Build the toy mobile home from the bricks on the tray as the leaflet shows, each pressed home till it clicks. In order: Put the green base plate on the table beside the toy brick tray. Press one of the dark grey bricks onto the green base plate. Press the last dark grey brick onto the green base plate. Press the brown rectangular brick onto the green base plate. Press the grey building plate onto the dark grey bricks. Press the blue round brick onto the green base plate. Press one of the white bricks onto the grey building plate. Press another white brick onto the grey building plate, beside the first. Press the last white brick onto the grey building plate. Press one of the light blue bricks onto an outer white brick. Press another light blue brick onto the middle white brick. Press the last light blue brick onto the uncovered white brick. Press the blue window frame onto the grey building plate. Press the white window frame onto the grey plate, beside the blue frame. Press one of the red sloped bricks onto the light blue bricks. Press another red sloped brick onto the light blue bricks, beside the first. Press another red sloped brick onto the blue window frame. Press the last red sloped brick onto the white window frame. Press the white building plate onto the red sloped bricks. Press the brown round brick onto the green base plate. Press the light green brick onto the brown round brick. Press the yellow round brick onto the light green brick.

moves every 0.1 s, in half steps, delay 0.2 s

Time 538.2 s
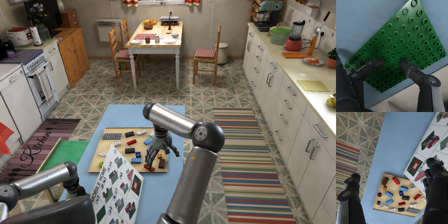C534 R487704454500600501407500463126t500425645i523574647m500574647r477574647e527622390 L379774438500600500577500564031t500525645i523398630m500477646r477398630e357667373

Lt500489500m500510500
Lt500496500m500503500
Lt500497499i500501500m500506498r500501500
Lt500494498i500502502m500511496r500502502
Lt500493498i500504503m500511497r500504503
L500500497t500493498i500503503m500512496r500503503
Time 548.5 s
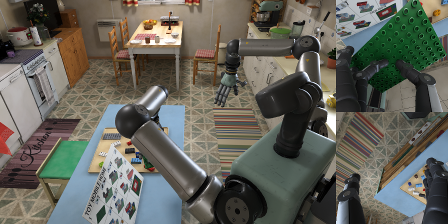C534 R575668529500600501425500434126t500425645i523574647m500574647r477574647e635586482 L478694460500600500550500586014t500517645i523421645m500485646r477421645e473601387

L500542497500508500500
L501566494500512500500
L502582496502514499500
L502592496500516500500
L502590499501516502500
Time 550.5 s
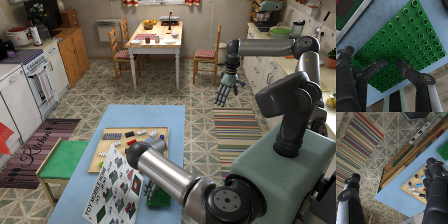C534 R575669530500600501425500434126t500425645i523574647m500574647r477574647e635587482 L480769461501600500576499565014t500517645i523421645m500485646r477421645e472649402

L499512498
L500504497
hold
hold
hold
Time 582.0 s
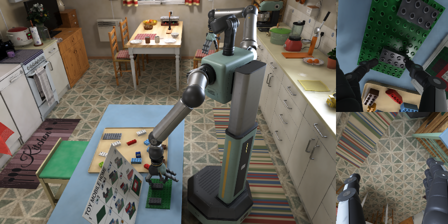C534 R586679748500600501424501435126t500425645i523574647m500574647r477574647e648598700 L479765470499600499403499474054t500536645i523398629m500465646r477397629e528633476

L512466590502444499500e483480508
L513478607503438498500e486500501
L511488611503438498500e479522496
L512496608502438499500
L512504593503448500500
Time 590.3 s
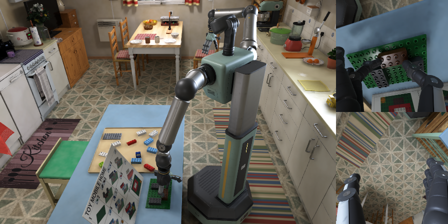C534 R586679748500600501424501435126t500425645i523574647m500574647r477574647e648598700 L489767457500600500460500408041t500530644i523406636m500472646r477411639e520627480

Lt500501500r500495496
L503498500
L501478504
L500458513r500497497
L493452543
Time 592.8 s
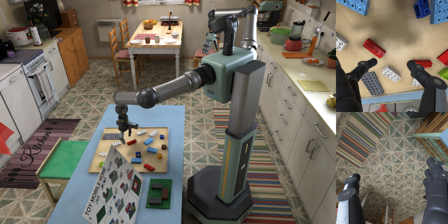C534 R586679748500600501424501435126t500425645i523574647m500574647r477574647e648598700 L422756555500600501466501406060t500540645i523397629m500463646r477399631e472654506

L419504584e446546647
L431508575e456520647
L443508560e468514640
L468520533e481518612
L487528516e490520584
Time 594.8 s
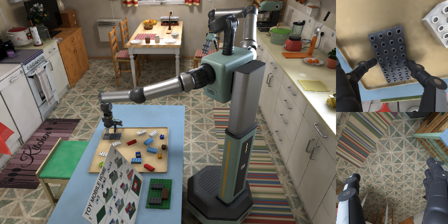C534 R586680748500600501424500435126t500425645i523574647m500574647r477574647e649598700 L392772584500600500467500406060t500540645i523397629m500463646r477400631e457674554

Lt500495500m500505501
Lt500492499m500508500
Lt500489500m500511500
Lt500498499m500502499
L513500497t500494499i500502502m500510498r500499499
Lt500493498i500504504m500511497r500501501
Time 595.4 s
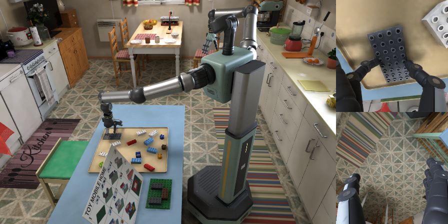C534 R586680748500600501424500435126t500425645i523574647m500574647r477574647e649598700 L392772584500600501467500406048t500534645i523397629m500468647r477400632e457674553

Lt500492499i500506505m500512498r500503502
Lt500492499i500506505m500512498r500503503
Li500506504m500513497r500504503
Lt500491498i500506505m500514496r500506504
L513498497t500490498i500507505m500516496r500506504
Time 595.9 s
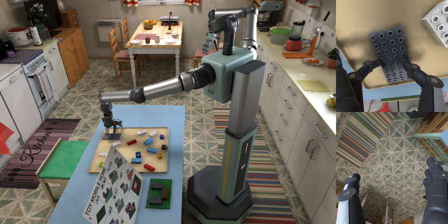C534 R586680748500600501424500435126t500425645i523574647m500574647r477574647e648598700 L392772584500600500467500406040t500530644i523402633m500472646r477404634e457674554

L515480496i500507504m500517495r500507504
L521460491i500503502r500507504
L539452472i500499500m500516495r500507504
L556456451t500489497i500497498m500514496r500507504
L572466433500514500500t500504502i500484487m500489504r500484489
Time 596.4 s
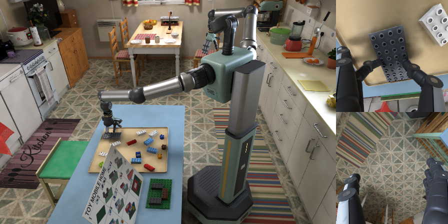C534 R585680748500600501424501435126t500425645i523574647m500574647r477574647e648598700 L393768584500600500467500406035t500529644i523414642m500476645r477412640e456672549

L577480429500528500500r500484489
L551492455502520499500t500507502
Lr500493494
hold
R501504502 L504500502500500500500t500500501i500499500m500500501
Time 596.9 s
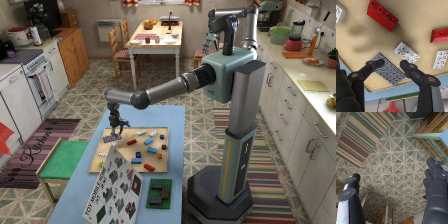C534 R586679748500600501424500435126t500425645i523574647m500574647r477574647e648598700 L408760569499600501455500411033t500526645i523399630m500476646r477401632e463665523

L495496507500504500500t500499500m500501500
L483492514500510500500t500502500m500498500
L465492527500526500500t500505500m500495500
L453494537498540501500t500509500m500491500
L454502542498542501500t500511500m500489500
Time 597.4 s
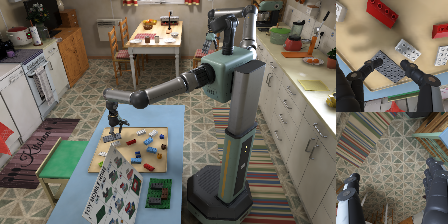C534 R586679748500600501424501435126t500425645i523574647m500574647r477574647e648598700 L404759572500600501449501414036t500527645i523397629m500474647r477398630e460667529

L463510534497538500500
L479516519498526501500
L498520507500514503500
L507514499
hold
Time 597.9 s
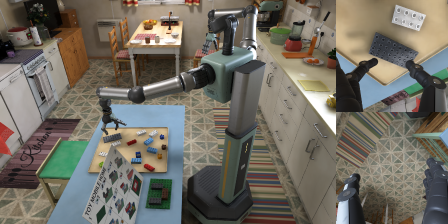C534 R585680749500600501424500435126t500425645i523574647m500574647r477574647e648598700 L393761580501600500425501434057t500538645i523397629m500463647r477398630e456669545

L509500498
hold
hold
hold
L510514497
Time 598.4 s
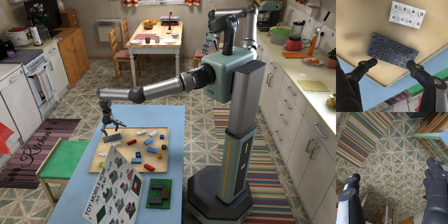C534 R586680748500600501424500435126t500425645i523574647m500574647r477574647e648598700 L393763580500600500423500436059t500539645i523397629m500463647r477398630e456670546

L510528497
L512532499
L510530500
L512524499
L513516497
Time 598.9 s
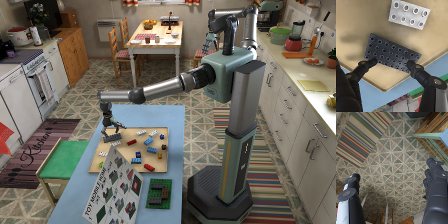C534 R586680748500600501424500435126t500425645i523574647m500574647r477574647e648598700 L393768580500600500424500435059t500539645i523397629m500463647r477398630e457672548

hold
hold
Lt500496500m500503500
L510506500500500500500t500493500m500507500
Lt500489500m500510500
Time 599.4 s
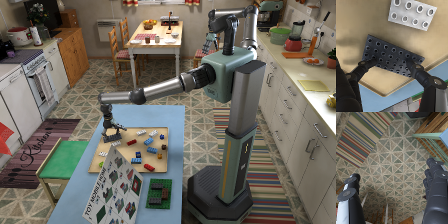C534 R586680748500600501424500435126t500425645i523574647m500574647r477574647e648598700 L393772580500600500424500435058t500539645i523397629m500463646r477398630e457674549

Lt500488500m500512500
Lt500496500m500503500
Lt500494499i500502502m500507499r500503503
Li500504503r500506505
Lt500492498i500505504m500510498
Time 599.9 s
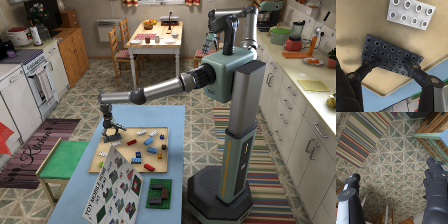C534 R586680748500600501424500435126t500425645i523574647m500574647r477574647e648598700 L393772580499600500424499435044t500532645i523397629m500470647r477398630e457674549

Li500505504m500511498
Lt500492499i500506505m500512498r500505504
L512502499t500492498i500506505m500513497r500506505
L513490497t500491498i500507505m500514497r500506504
L515468493t500490498i500504502m500516496r500503502
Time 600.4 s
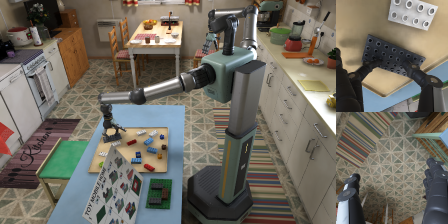C534 R586680748500600501424500435126t500425645i523574647m500574647r477574647e648598700 L393772580500600500424500436040t500529645i523404635m500472646r477405635e457674549

L529452479t500489497i500502501m500517495
L552450456500496500500t500488497i500504502m500518495r500503502
L572460436501490502500t500487497i500507504m500519494r500504503
L588472421503480500500r500505503
L599486412502472499500i500507504
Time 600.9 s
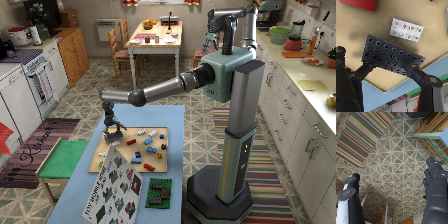C534 R586680748500600501424500435126t500425645i523574647m500574647r477574647e648598700 L400763574499600500425499434040t500529645i523411639m500472646r477410639e459670536

L600492411500468497500t500488497i500507503m500518495r500501500
L602494409502466499500i500506503r500502501
L602494409502468499500t500489497m500517495r500504502
L601492408502468499500
L599492409502468499500r500504502
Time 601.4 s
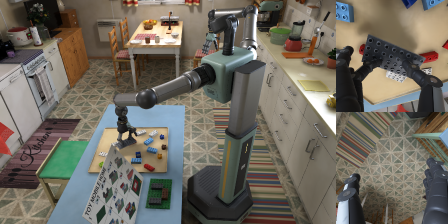C534 R586680748500600501424500435126t500425645i523574647m500574647r477574647e648598700 L426759550499600500446499416040t500529645i523421644m500472646r477415642e473653505

L599494409500468500500m500516495r500503501
L599496409500468500500e558450467
L599494409502468499500r500503501e562456469
L596494409502468499500e561460474
L590494401499468498500e559464481
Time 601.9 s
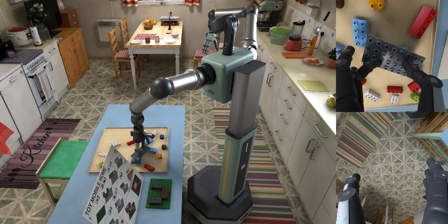C534 R586680748500600501424500435126t500425645i523574647m500574647r477574647e648598700 L453757525499600500474500403040t500529645i523422645m500472646r477420644e492631491

L580494391500468500500e557468485
L565494385502470499500e551476488
L546494374500468500500e538490490
L528496371500470500500e528500490
L516496368499470498500e513512490
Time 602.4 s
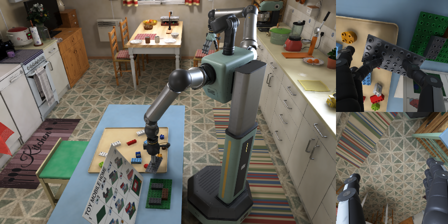C534 R586680748500600501424500435126t500425645i523574647m500574647r477574647e648598701 L474755496499600500505500400040t500529645i523422645m500472646r477422645e513619485

L508500374499476498500
L504506389500486500500
L503516416
L502524450
L503526475
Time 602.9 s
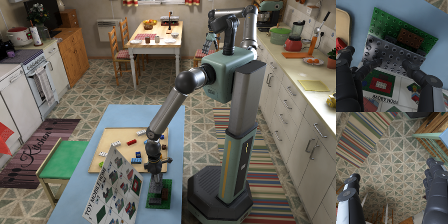C534 R586680748500600501424500435126t500425645i523574647m500574647r477574647e648598701 L476756463500600500525500403040t500529645i523422645m500472646r477422645e520620482

hold
L504504499
hold
hold
L503506500
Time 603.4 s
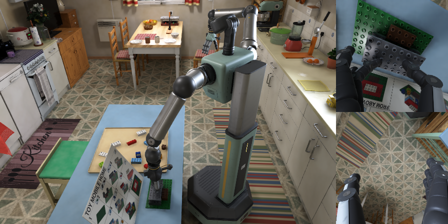C534 R586680748500600501424500435126t500425645i523574647m500574647r477574647e648598701 L476760458500600500525500403040t500529645i523422645m500472646r477422645e518624481

L500514500
L500518500
L503516500
L503516500
L503514500
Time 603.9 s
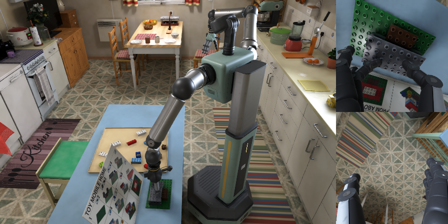C534 R586680748500600501424500435126t500425645i523574647m500574647r477574647e648598701 L476763458500600500525500403040t500529645i523422645m500472646r477422645e517626480

hold
L504502499
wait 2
L503510500
L503516500
L503524500t500488497m500519495
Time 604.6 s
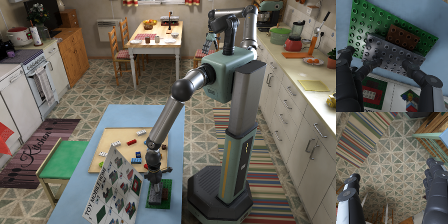C534 R586680748500600501424500435126t500425645i523574647m500574647r477574647e648598701 L476765458499600500525500403040t500529645i523422645m500472646r477422645e516628480

L504532502t500486496m500523493
L504540502t500483495m500527492
L504546502t500482495m500528492
L504542502t500481495m500528492
L504540502502502499500m500529492
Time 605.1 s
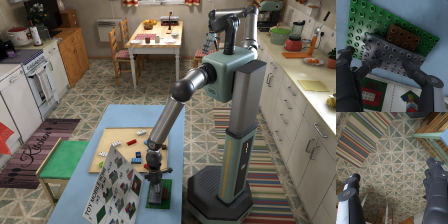C534 R586680749500600500424500435126t500425645i523574647m500574647r477574647e648598701 L476766458499600499525499403041t500529644i523422645m500471644r477422645e515630480

hold
hold
L504516502
L503498500
L503494500t500488497i500494497m500521495r500494497
Lt500499500i500484491m500506499r500486492
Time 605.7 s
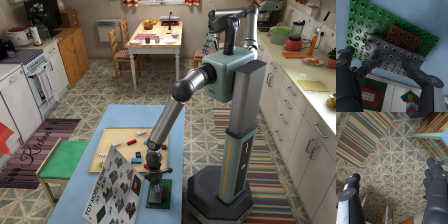C534 R586680748500600501424500435126t500425645i523574647m500574647r477574647e648598700 L476766458499600499525500403040t500529644i523422645m500471645r477422645e515630480

Lt500507501i500481489m500495501r500479487
Lt500508501i500483489m500493501r500482488
Lt500508501i500488491m500492501r500487490
Lt500504500m500496500r500494495
hold
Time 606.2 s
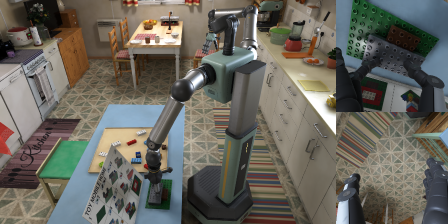C534 R586680748500600501424500435126t500425645i523574647m500574647r477574647e648598701 L476765458499600499525500403049t500534645i523403634m500468647r477402633e516628480

L503498500i500498498
L504478505
L506458513
L508452545500506500500i500498498
L509458579500518500500t500498500i500498498m500502500
